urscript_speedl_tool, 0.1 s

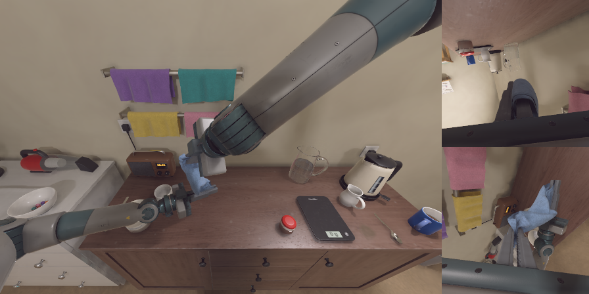R -95 295 355, -48 69 54, 17 67 -72, 7. L -29 515 416, 90 9 43, -43 -4 90, 5. Base. Head 0 35. Camera 802, 0 58 82, 100 0 0

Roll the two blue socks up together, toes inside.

speedl(in_tool([-0.010, -0.016, -0.026, 0.08, 0.12, -0.39]), a=5) # right
rq_move(243) # right
speedl(in_tool([0.000, 0.000, 0.000, 0.00, 0.00, 0.00]), a=5) # left
rq_move(246) # left
set_base([0.000, 0.000, 0.00])
set_head([0.00, 0.00])
